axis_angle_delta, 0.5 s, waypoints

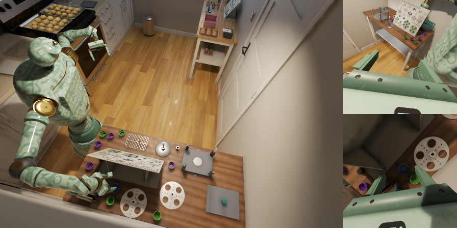R 428 -586 163, 26 22 -94, 64 -77 0, 79. L 273 298 345, 37 -79 -48, -92 -38 -9, 110. Base. Camera 698 -781 1164, 9 55 -83, 100 -5 7

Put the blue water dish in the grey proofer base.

right position: 0.5 -0.2 -14.4; rotation: 0.20 -0.66 -0.73 0.7
left position: 0.0 0.0 0.0; rotation: 0.51 0.31 -0.80 0.2
base: 0.0 0.0 0.0
